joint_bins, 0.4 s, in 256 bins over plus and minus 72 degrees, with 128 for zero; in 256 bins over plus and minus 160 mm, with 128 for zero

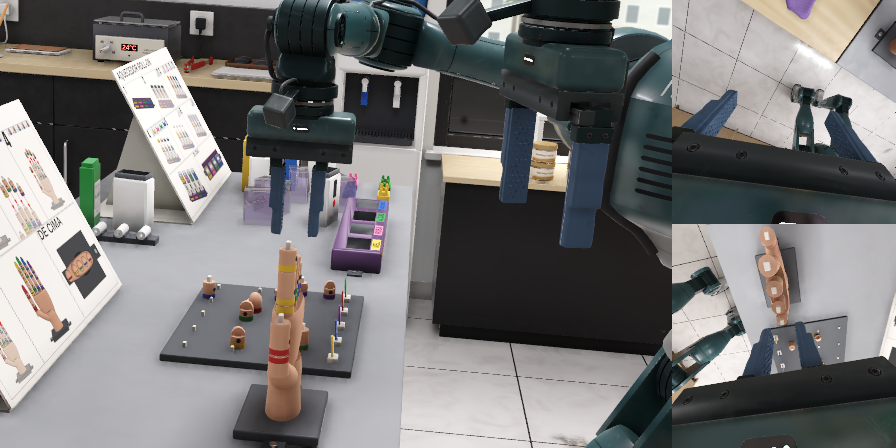R joints 101 16 -91 80 100 -94 -13, 498 -33 213, 1 1 -100, 97 -23 1, 28. L joints -15 124 33 105 126 -93 31, 379 340 332, 0 0 -100, 0 -100 0, 110. Torso joints 361. Base. Camera 683 1034 512, -20 -94 -27, -98 19 7

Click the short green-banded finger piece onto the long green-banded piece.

119 152 125 151 120 134 60 65 128 128 128 128 128 128 128 255 127 128 128 128
